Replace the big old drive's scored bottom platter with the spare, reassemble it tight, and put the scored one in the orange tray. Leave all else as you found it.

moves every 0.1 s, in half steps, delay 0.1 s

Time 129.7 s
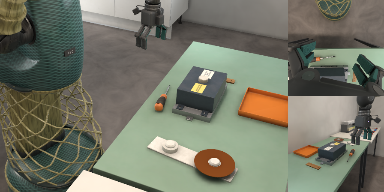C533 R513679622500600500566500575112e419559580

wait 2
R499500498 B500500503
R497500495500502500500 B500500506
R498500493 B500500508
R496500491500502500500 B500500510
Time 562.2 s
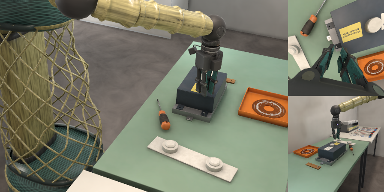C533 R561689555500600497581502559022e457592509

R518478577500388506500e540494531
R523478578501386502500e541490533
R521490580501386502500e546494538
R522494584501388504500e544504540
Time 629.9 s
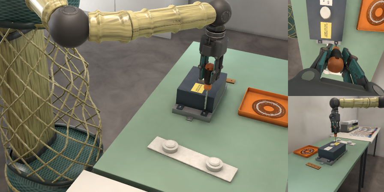C533 R562676553500600501585501447030e451613507

R500498500498402500500e500488498
R500498500500400500500e499492498
R500498500500400500500e499492498
R500496500500400500500e499490498
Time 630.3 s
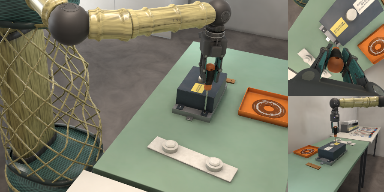C533 R562676553500600500598500518030e452611507

R500498502500400500500e499490498
R500500502500400500500e499490498
R500500500498398500500e499490498
R500498500498398500500e502494500
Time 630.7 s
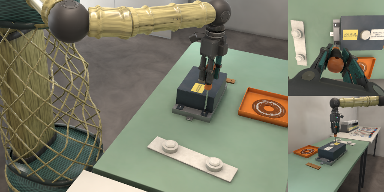C533 R562676553500600500558500581030e452609507

R502498500500400500500
R502498500500400500500e499490498
R500498500500400500500e499494498
R500500502500400500500e502496500
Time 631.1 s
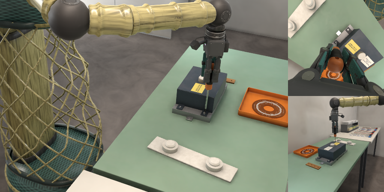C533 R563675553500600500486500599030e452607506

R500500502500400500500e500494500
R500500502500400498500e502496500
R500500500499400498500
R500500500498398500500e504494501
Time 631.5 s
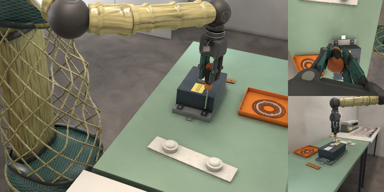C533 R563675553500600500422500562030e452606506

R500500500500398500500
R501500502500400500500e502496500
R500500502500402500500e502498500
R500500502500400500500e502496500
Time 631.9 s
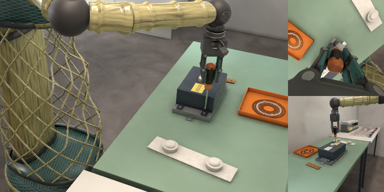C533 R563675553500600500400500491030e452604506

R500500502500400500500e502496500
R500500502500402500500
R500504502500430500500e500496500
R500506500500466500500
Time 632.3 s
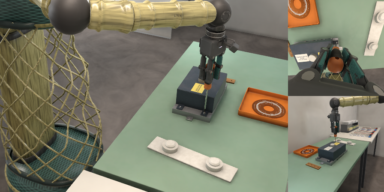C533 R563675553500600501431501427030e453602506

R500508500500504500500
R500508500500538500500e498510500
R500508500500568502500e501514502
R500508500500592502500e501512502
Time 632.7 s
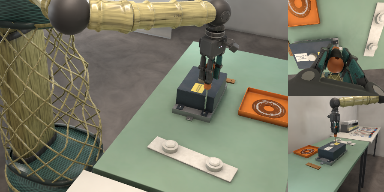C533 R563675553500600500424500436030e453603506

R500508500500602500500e496508499
R500508500500604500500e496510499
R500508500500604500500e496508499
R500508500500604500500e496510499
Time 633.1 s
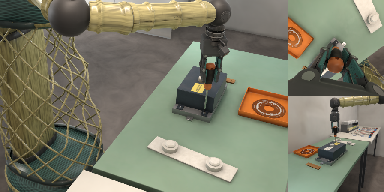C533 R563675553500600500400500504030e453604506

R500508500500604500500e496510499
R500508498500604500500e496510499
R500508498500604500500e496510499
R502508499500604500500e500514502
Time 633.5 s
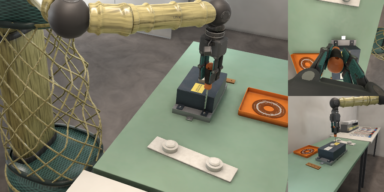C533 R562675553500600501431500572030e452606506

R502508500498604500500e500512502
R500508500498604500500e496508499
R498508500498604500500e496510499
R499508498500604500500e500514502
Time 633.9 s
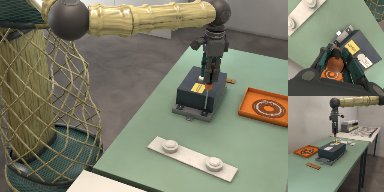C533 R563675553501600500501500600030e452607506

R500508498500604500500e500512502
R500508500500606502500e501510502
R500508500500604502500e500512502
R498508500500604502500e498512501
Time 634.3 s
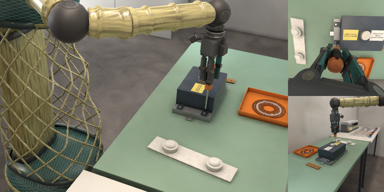C533 R563675553501600500571500571030e452609507

R498508500501604502500e498512501
R498508501501604502500e500512502
R500508502501604502500e503516505
R500508502501604502500e501516504
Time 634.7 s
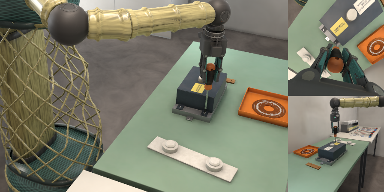C533 R563676553501600500600499502030e451611507

R500508502501606502500e499518504
R500508502502600500500e498514501
R500508500502566500500e500512502
Re501510502
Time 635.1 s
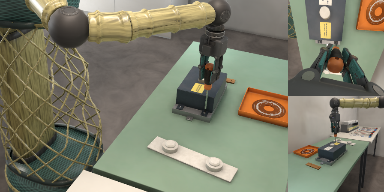C533 R563676553500600500576499435030e451614507

R500508502500506502500
hold
hold
R500496500502496500500
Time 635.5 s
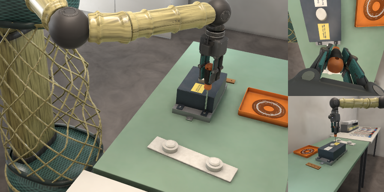C533 R563676553500600499573499432030e452614507

R500486500500486500500
R500482500498458500500
R500486502496430499500e502484499
R500494502494410500500e499488498
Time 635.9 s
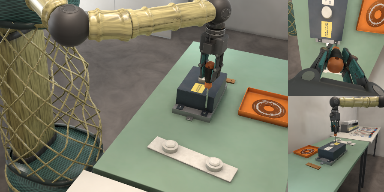C533 R563673553501600499587499450030e452612507

R500496502492400500500e500488498
R500496500492396500500
R500498500493394502500e497482495
R500496502493394502500e499490498
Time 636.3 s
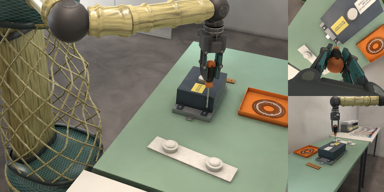C533 R563673553503600495597498524030e452609506

R500496502493394502500
R500496500491394504500e500486498
R500498500491396504500
R500498502492396506500e500484498
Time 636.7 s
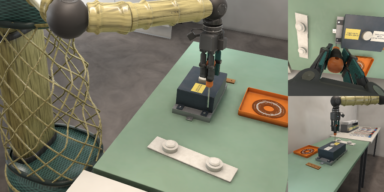C533 R562672553505600492551504586030e451606506

R502494500492396506500e499486498
R500498502492398506500e497492497
R500498502494398507500
R500496502494398507500e499486498
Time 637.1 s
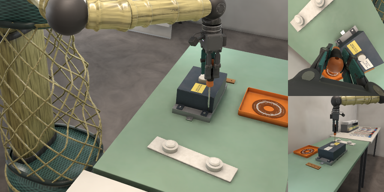C533 R562672553507599492475510596030e451603505

R500494502494398507500e497490497
R500498502494398507500e502494500
R500496502496400507500
R500496502498400508500e504488501
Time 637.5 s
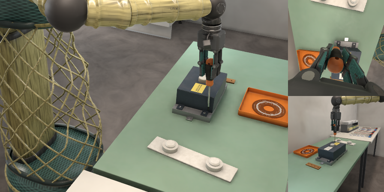C533 R563671553507600494414509551030e451600505

R500496502498400508500e502494500
R500496500498402508500e505500503
R500494500500404508500
R500496502502406507500e507496504
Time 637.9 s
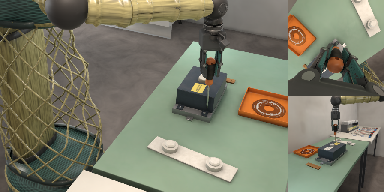C533 R562671553504600497402503479030e451598505

R500496502502414507500
R500498500501434504500e507498504
R500496502501454502500
R498500501500476502500
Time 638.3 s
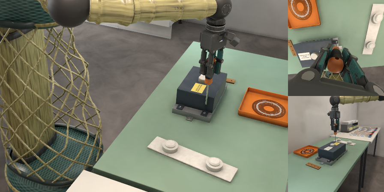C533 R563670553500600500429500430030e453597506

hold
R500498502500500500500
hold
R500500500
R500508500
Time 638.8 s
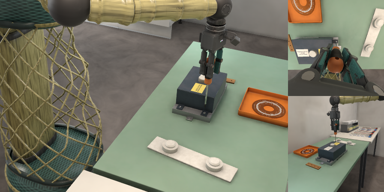C533 R562670553500600500434500425030e453597506

R500514502
R500516502e498512500
R500516500e496514499
hold
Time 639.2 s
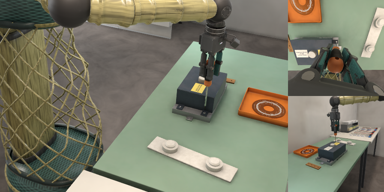C533 R562673553500600500434500425030e453598506

R500500500
hold
hold
hold
R500502500
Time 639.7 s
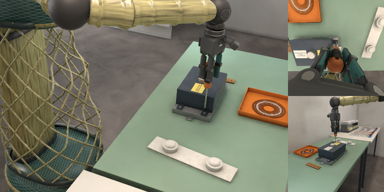C533 R562674553500600500434500425030e453599506

R500508502
R500510502
R500508502
R500508500
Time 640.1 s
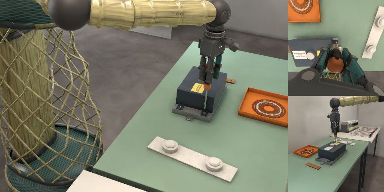C533 R562676553500600500434500425030e453600506

R500508502
R500498502500500500500
hold
hold
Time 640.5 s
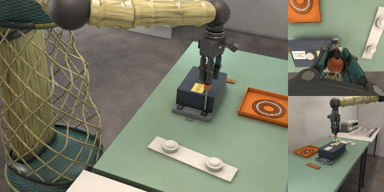C533 R562676553500600500434500425030e453599506

hold
hold
hold
R500502500500492500500
R500506500500490500500
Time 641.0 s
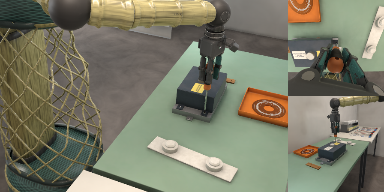C533 R562676553500600500434500425030e453599506

R500506500500510500500
R500506500500540500500e498508500
R502506500500570500500
R502506500502592500500e498506500
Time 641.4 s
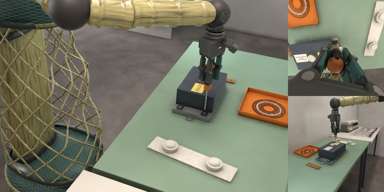C533 R562676553500600500422500437030e453599506

R502506500500602500500e498508500
R500506502500604500500e498508500
R500506500500604500500e498508500
R500506500502604500500e498510500
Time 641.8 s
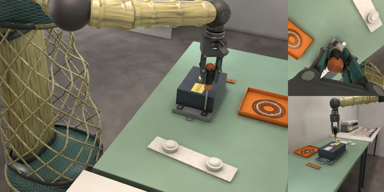C533 R563676553500600500400500507030e453600506

R500506500502604500500
R500506500502604500500e503510503
R500504500501604502500
R500504500501604502500e503510503
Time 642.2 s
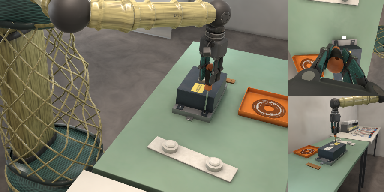C533 R563676553501600500435500576030e453601506

R500504500502604500500
R500504502502604500500e498510500
R498504500502604500500e498512500
R498504501502602500500e496512499
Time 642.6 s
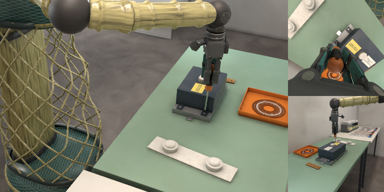C533 R563676552501600499507501600030e453602506

R500504500502602500500
R500504502502604500500e498508500
R500504502502604500500e496512499
R498504501502602500500e496512499
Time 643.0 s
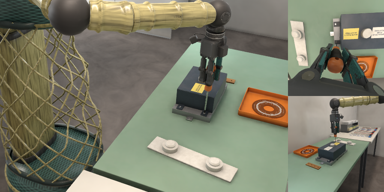C533 R563676552500600499575500566030e453603506

R498504501502602500500e494510499
R498504501502604499500e496512499
R500504502502604500500
R500504502502602500500e496510499
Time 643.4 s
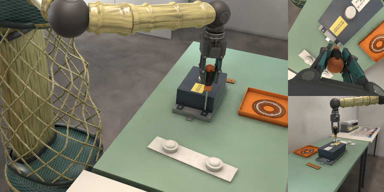C533 R562676552500600499600500494030e452605506

R500504502502602500500e494516499
R500504502502596500500
R500504500500560500500e496506499
R500504502500522500500
